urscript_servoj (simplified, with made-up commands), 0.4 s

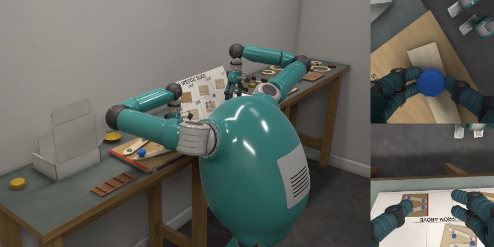R joints 136 119 -99 127 111 -99 -54, 318 -398 168, 0 0 -100, 0 100 0, 49, tips 0 -34 146, 12 32 147, -12 32 147. L joints 104 35 -68 111 -88 95 -121, 374 -22 60, 0 0 -100, -77 64 0, 27, tips 0 22 145, 12 -21 146, -12 -22 146. Torso joints 436. Base. Camera -727 1209 865, 59 -70 -40, -76 -64 0
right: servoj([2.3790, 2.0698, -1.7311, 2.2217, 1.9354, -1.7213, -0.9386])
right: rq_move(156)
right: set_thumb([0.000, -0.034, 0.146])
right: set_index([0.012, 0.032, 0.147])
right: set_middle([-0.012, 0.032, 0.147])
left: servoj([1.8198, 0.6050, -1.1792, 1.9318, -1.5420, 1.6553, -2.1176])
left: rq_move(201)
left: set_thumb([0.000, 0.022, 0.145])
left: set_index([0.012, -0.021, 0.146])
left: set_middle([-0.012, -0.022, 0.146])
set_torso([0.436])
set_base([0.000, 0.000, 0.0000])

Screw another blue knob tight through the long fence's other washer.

right: set_thumb([0.000, -0.033, 0.146])
right: set_index([0.012, 0.033, 0.147])
right: set_middle([-0.012, 0.033, 0.147])
left: servoj([1.8202, 0.6009, -1.1792, 1.9193, -1.5311, 1.6605, -2.1240])
left: rq_move(196)
left: set_thumb([0.000, 0.024, 0.146])
left: set_index([0.012, -0.024, 0.146])
left: set_middle([-0.012, -0.025, 0.146])
